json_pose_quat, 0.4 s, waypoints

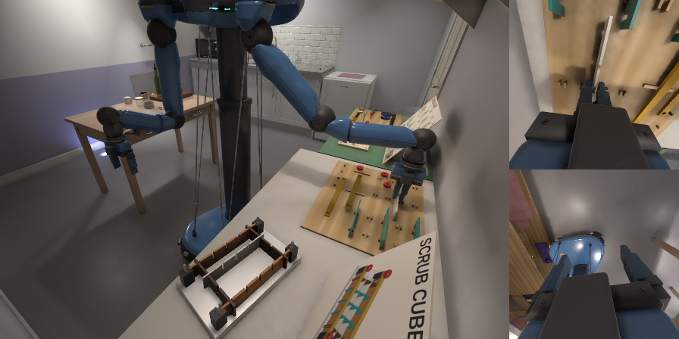R 395 -237 880, 0 0 -100, 0 -100 0, 94. L 70 797 870, 0 0 -100, -8 -100 0, 12. Base. Camera 916 615 1400, -77 -37 -53, -44 90 1
{"right": {"position": [0.395, -0.237, 0.880], "rotation": [0.000, 1.000, 0.000, 0.002], "gripper": 0.094}, "left": {"position": [0.070, 0.797, 0.870], "rotation": [0.000, -0.999, 0.040, 0.001], "gripper": 0.012}, "base": [0.000, 0.000, 0.000]}

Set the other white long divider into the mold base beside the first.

{"left": {"position": [0.070, 0.798, 0.859], "rotation": [0.001, -0.999, 0.040, 0.001]}}
